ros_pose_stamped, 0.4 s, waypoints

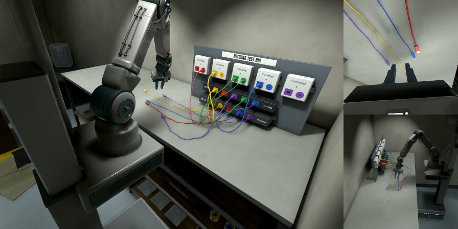R 521 322 126, 15 38 -91, -94 35 -1, 26. Base. Camera -162 -503 551, 60 62 -51, 72 -69 2
pose: {position: {x: 0.5213, y: 0.3221, z: 0.1256}, orientation: {x: -0.558, y: 0.802, z: 0.117, w: 0.175}}
gripper: {position: 0.0255}
base: {forward: 0.0000, left: 0.0000, turn_left: 0.000}

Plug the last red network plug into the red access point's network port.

pose: {position: {x: 0.4622, y: 0.3657, z: 0.0451}, orientation: {x: -0.680, y: 0.701, z: 0.147, w: 0.153}}
